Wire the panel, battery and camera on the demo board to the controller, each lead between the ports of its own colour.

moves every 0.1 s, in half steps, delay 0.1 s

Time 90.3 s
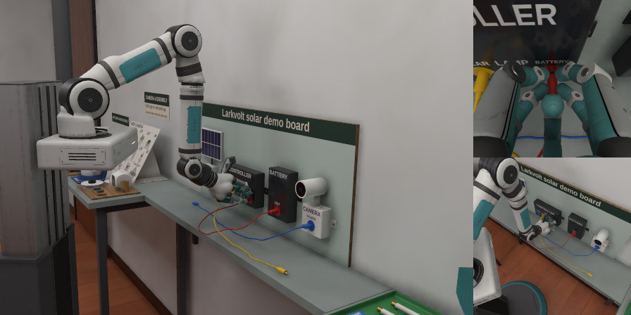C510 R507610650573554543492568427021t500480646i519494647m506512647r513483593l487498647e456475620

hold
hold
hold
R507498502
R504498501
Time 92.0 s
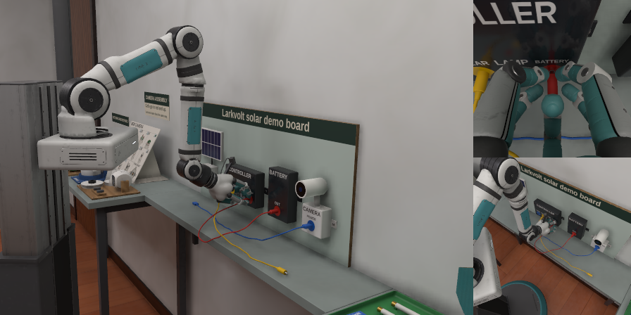C510 R507611650573553543493569428026t500480646i519494647m513518647r513483593l480494646e457476620

Rm498497500
hold
hold
R495500495501498498500
R492502494503498495500
R489504490503498495500
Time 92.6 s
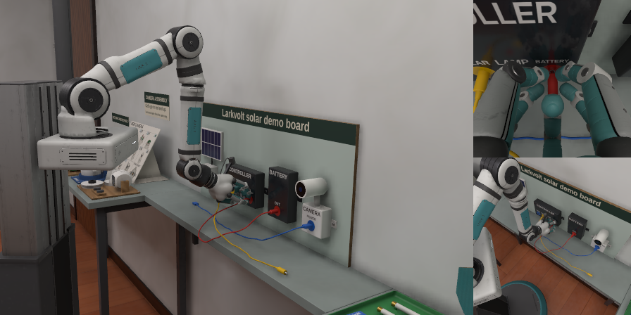C510 R506611650573552544494569428024t500480646i519494647m511515647r513483593l482494647e457476620

R487506489502498493500
R487504491504498493500
R490502492503498495500
R494502493501498498500
hold
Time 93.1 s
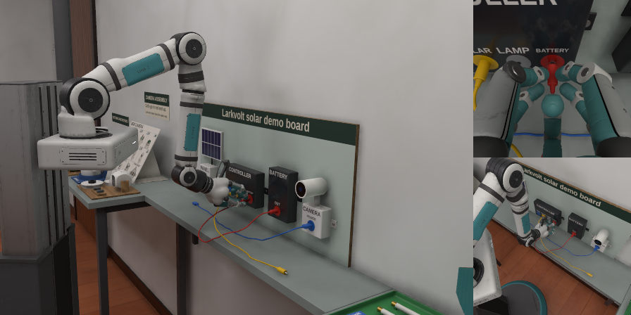C510 R504612648575547547499571430024t500480646i519494647m511515647r513483593l482494647e459481620

hold
hold
Rm495493499l508503499
Rm491487492l515505492
Rm490486491l516505492
Rm490486490l516505490
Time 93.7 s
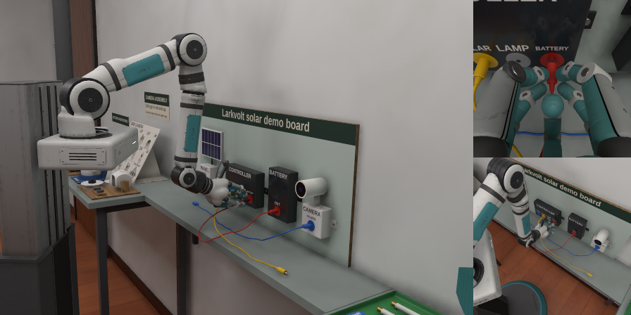C510 R504612648575547547500571430019t500480646i519494647m507510646r513483593l488496646e460481620

Rm489487488l516506489
Rl515507488
Rm488489488
hold
hold
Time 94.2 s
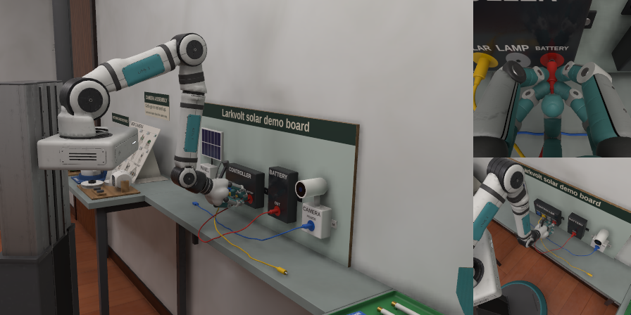C510 R504613648575547547499571430016t500480646i519494647m506505642r513483593l493495643e460481620

R500496500
R501496502
R505496505
R510496506
R513494509
R517492510
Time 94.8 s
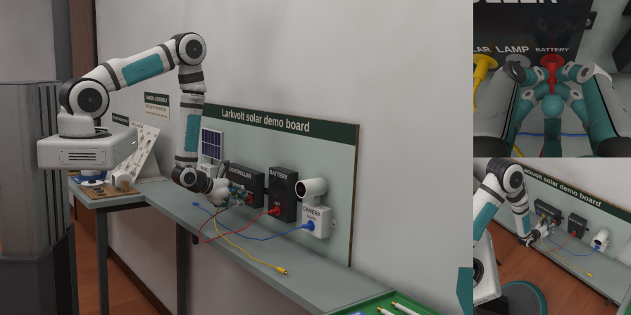C510 R504612648575547547499571430017t500480646i519494647m506506642r513483593l492496642e459481620

R520492511
R520492513l515505489
R520492513l515505489
R518494512
R505498503l515506490
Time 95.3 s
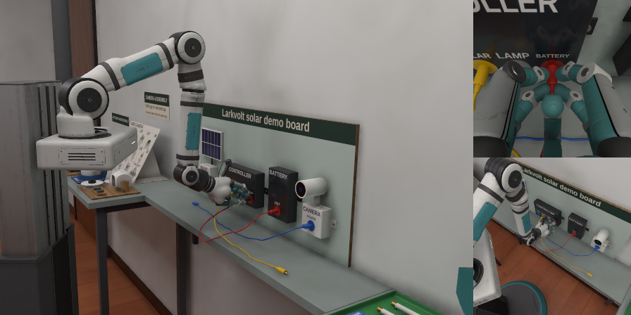C510 R505612649575548547499571430017t500480646i519494647m504508642r513483593l492498642e459480620

R498500499
R495502495
R492500494
R492500494
hold
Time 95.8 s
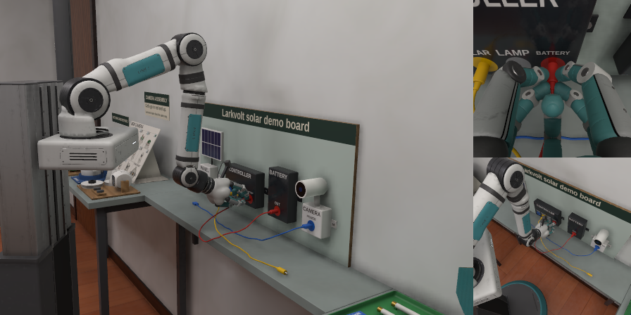C510 R505612649575547547499571430017t500480646i519494647m506506642r513483593l493496642e460481620

Rl513509490
Rm487489489
Rm501502499l497500499
Rm505507500l492497500
Rl492497500
Rm505507500l492497500
Rm506510502l488497502
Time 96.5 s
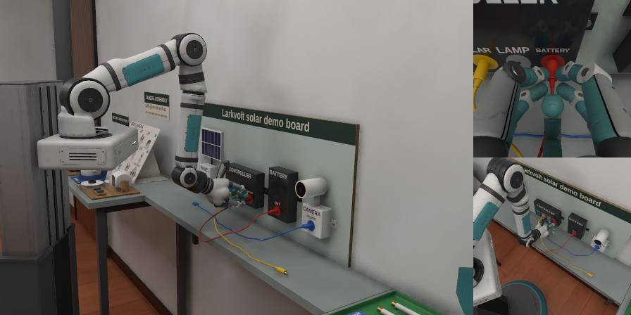C510 R504612648575547547499571430021t500480646i519494647m510511642r513483593l487493642e460481620

Rm504507503l492499503
Rm502505504l495500504
Rl499501503
Rm499500502
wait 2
R493492496
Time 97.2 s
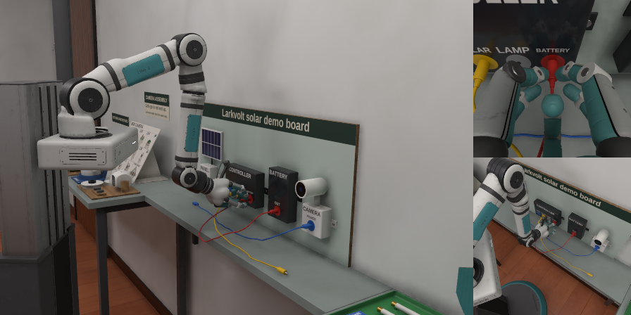C510 R504613649575547547499571430027t500480646i519494647m514519647r513483593l479492646e460481620

R487488491
R478478489
R472466489500498500500
R464452497501490502500
R461442508499480502500
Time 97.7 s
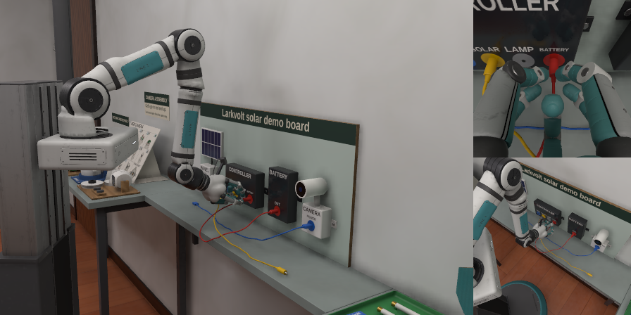C510 R500608647575547547500571430026t500480646i519494647m514518647r513483593l479492646e458477619

R458444528499468502500
R453452550499458502500
R450470567497452503500
R446484578497450503500
R445492583497448503500
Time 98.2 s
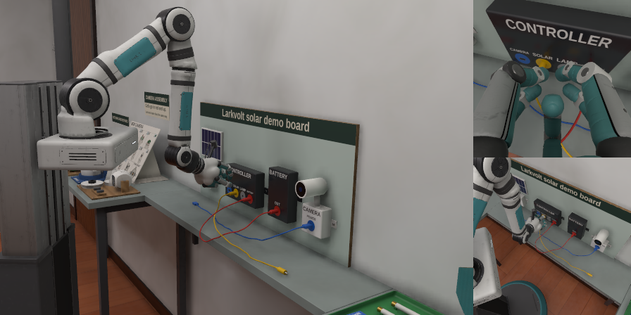C510 R488596658555550567520570431026t500480646i519494647m513518647r513483593l479492646e450463614

R448496584497448503500
R448498584497448503500
R446500587496448501500
R448508584496448501500
R453520581496446501500
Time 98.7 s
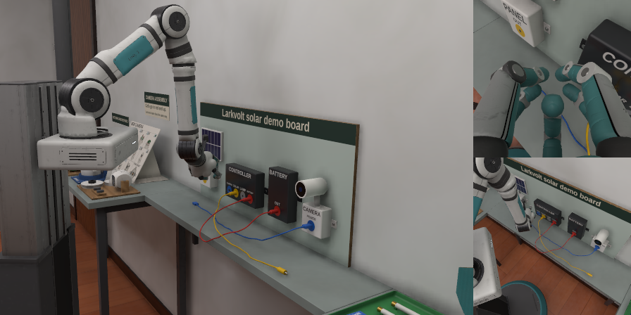C510 R473595682518553583549568445026t500480646i519494647m513518647r513483593l479492646e446461618

R465540569496446501500
R476562558496448501500
R487582545496450499500
R496594532496454499500
R499590521496464499500
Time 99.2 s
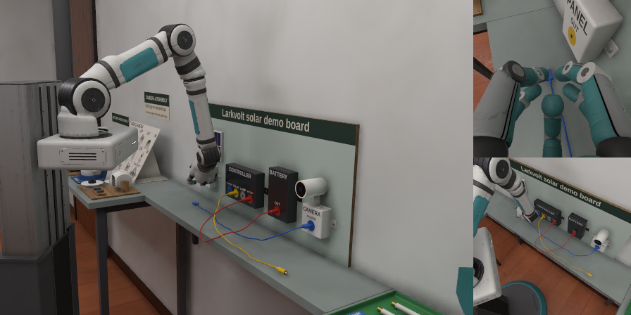C510 R464609700478557579569566472026t500480646i519494647m513518647r513483593l479492646e451477628

R500576515498476499500
R498552509499486498500
R497532505
R499512502
R498502499500500500500
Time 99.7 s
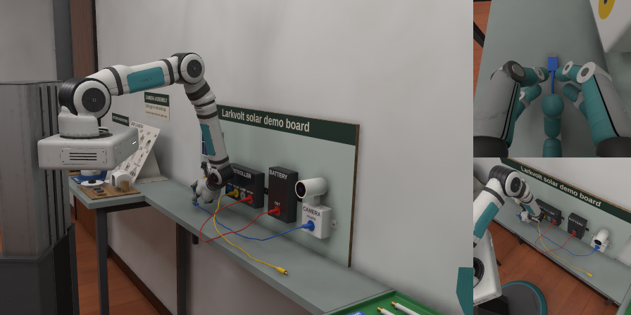C510 R463627704462559572574565485026t500480646i519494647m513518647r513483593l479492646e457496633

hold
R499498498
R498498501
R495498505
R491500513
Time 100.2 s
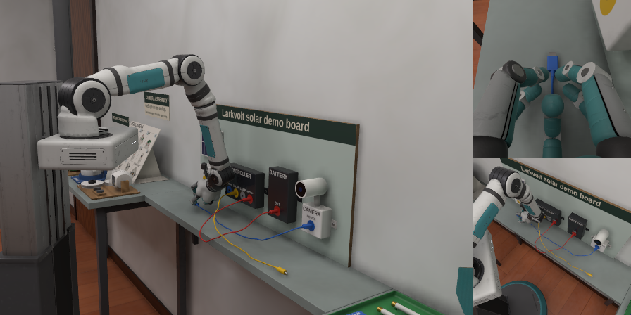C510 R463628704462559571574566485026t500480646i519494647m513518647r513483593l479492646e457497633

R485504523
R483508529
R482512527
R485514521
R491512513
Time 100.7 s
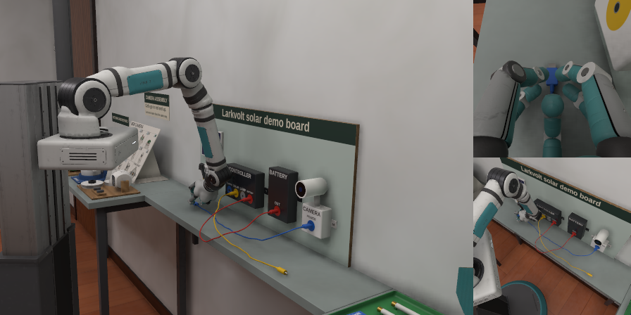C510 R460630711462559571574566485026t500480646i519494647m513518647r513483593l479492646e454500637

R494512508
R497508503
R498502501
R498500499m499501500
Rm499502501l500501501
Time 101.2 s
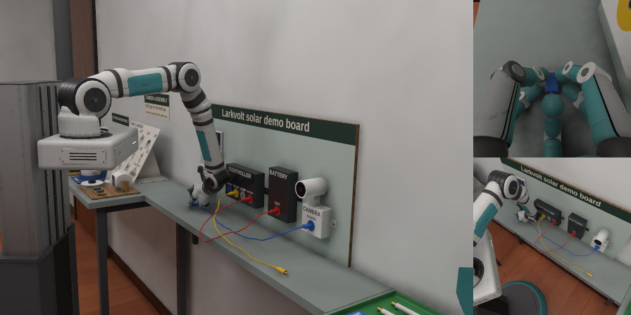C510 R459633713462559572574566485026t500480646i519494647m514517646r513483593l479492646e453503638

Rm499503501l499502501
Rm498504501l499503502
Rm493494500l508505500
Rm492492498l509505499
Rl510506498
Rl512506495
Rl514507493
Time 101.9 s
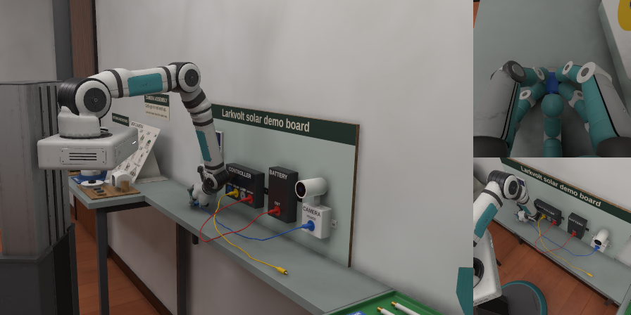C510 R459633713462559571574566485022t500480646i519494647m510513647r513483593l486495648e453503638

Rm495496498l513507493
Rm493496497l510506494
hold
hold
hold
R499496498
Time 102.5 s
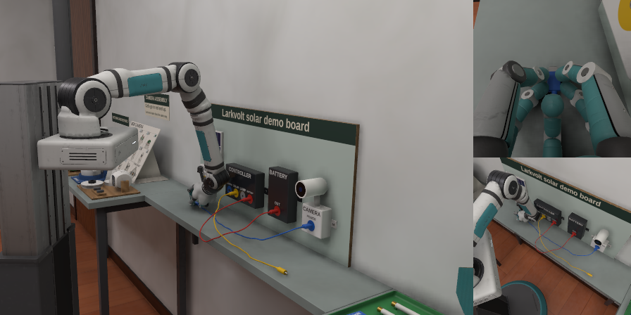C510 R459633713462559572574566485023t500480646i519494647m512514648r513483593l489496647e453503638

R499490498
R497480497500504500500
R497470497502508499500
R497456495502518499500
R498444494500530500500
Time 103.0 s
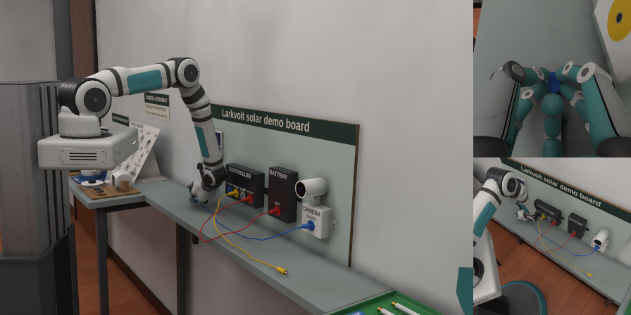C510 R459629713466558574573566482024t500480646i519494647m511515648r513483593l489496647e453499638

R498436492500540500500
R499434488501548498500
R501444481501550498500
R507458473502552499500
R515472465502552499500
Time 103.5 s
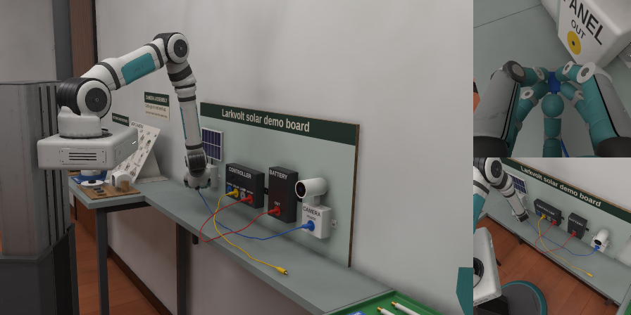C510 R461613710499558581560565454024t500480646i519494647m511515648r513483593l489496647e444480637

R521484455499552498500
R524492448499554498500
R525498446501556498500
R527498445501556498500
R527498445499556498500
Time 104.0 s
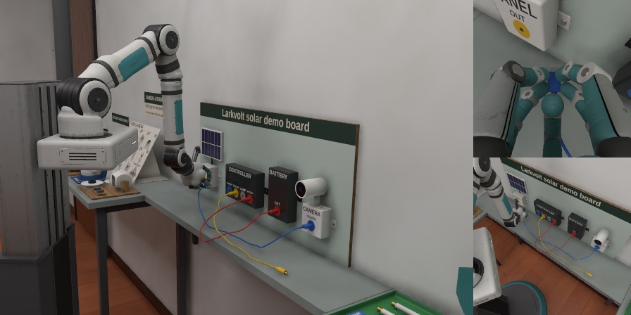C510 R468610697539558572531565431024t500480646i519494647m511515648r513483593l489496647e436473639

R527498447499556498500
R529500447501554498500
R529500447499548498500
R529498453499538498500
R528496466499524498500
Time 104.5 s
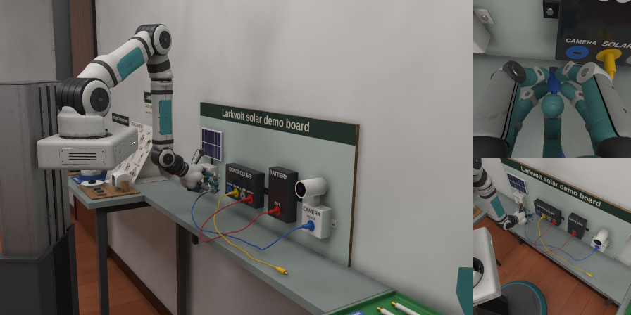C510 R477610681568557546497565424024t500480646i519494647m511515648r513483593l489496647e429473643

R525498479499514498500
R518500491
R512502499
hold
hold
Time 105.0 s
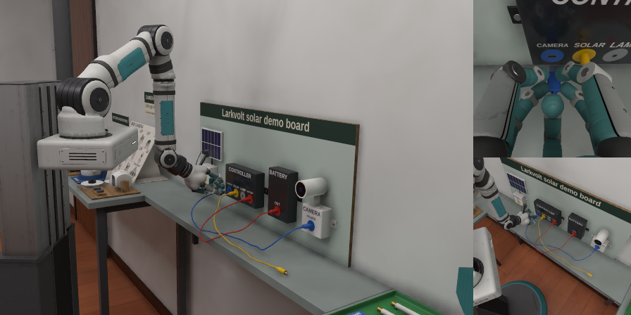C510 R482610678572557539491564424024t500480646i519494647m511515648r513483593l489496647e431473642

hold
Rm491487493l517506489
Rm490486492
Rl516507489
Rm487488491l512509491
Rl511510492
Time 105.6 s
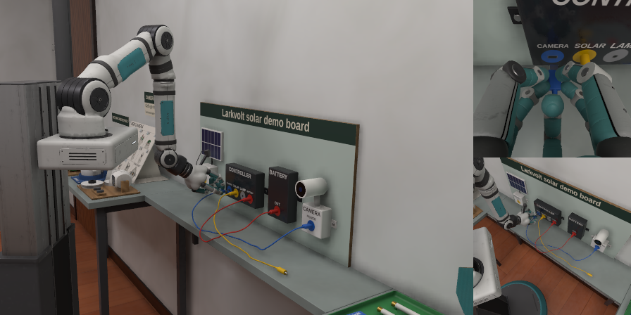C510 R482610678572557539491564424024t500480646i519494647m513514649r513483593l492493645e431473642

Rm487488491l510510492
hold
hold
hold
R499498498498500499500
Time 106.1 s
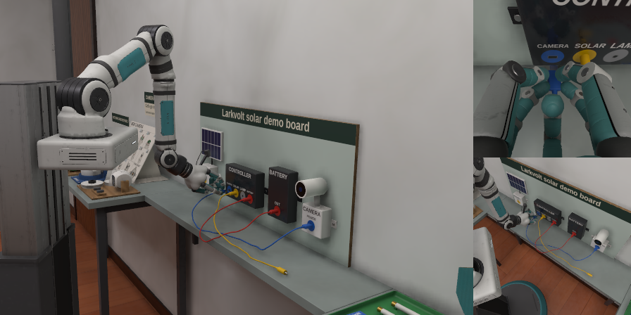C510 R482610678572557539491564424024t500480646i519494647m512514649r513483593l492494646e431473642

R500498500493500496500
R499498504485500491500
R499498504480500489500
R501498502483500490500
R501498502488500493500
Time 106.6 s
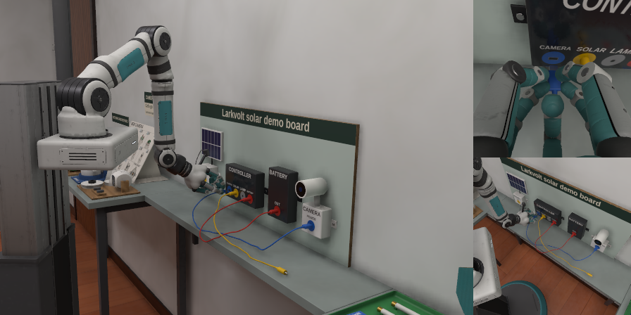C510 R483610679575557534494557418024t500480646i519494647m512514649r513483593l492494646e428474644

hold
hold
hold
R502498499501500498500
R507500502503500495500
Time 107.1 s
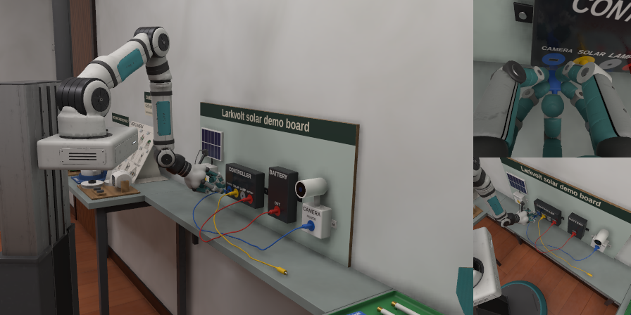C510 R483610679577556531496553415024t500480646i519494647m512514649r513483593l492494646e427475645

R509500504503500495500
R510498506503500495500
R509496504
R509496504501500498500
R510496506501500498500
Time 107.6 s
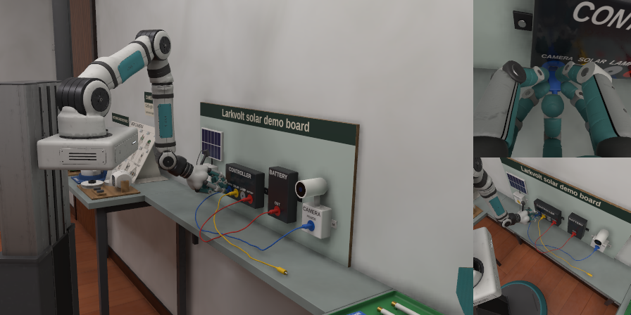C510 R486610681579552532498554416024t500480646i519494647m512514649r513483593l491495646e428477646

R510496506503500497500
R512496505503500497500
R512496505
R510496506501500498500
hold
